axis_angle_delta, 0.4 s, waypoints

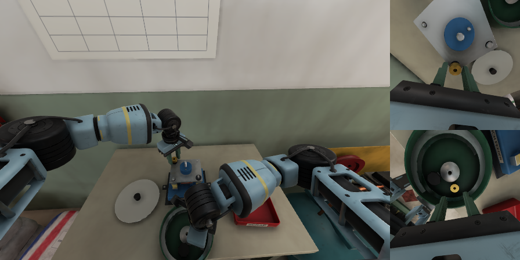R 261 -28 91, 1 -1 -100, 94 -33 1, 39. L 518 73 160, 1 0 -100, -69 73 0, 34. Base. Camera 119 -4 623, 80 -4 -60, -4 -100 0

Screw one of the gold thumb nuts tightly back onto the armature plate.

right position: 0.0 0.0 0.0
left position: 0.0 0.0 0.0; rotation: 0.01 0.01 -1.00 1.2; gripper: 0.0
base: 0.0 0.0 0.0
